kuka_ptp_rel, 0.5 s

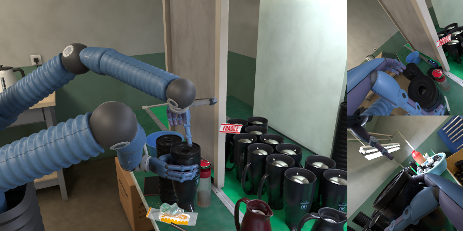R joints 121 20 -135 115 -146 115 46, 792 -169 997, 99 -10 0, -10 -99 0, 114, tips 13 -29 138, 22 101 144, 5 99 144, -11 101 138. L joints 130 -13 -118 61 104 -115 145, 768 -183 1124, 15 16 -98, -7 -98 -17, 116, tips 15 27 139, 23 -111 142, 6 -111 142, -10 -112 137. Torso joints 273. Camera 414 -1094 1574, 31 88 -37, 94 -34 -4

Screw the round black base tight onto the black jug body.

R: PTP_REL {A1 0.04, A2 0.05, A3 0.00, A4 0.07, A5 -0.01, A6 0.02, A7 0.02}
R: GRIP(95.6)
R: SET_thumb({thumb_x 1.7, thumb_y 1.4, thumb_z -0.5})
L: PTP_REL {A1 -7.86, A2 5.42, A3 8.70, A4 -0.39, A5 -2.10, A6 -0.44, A7 -1.51}
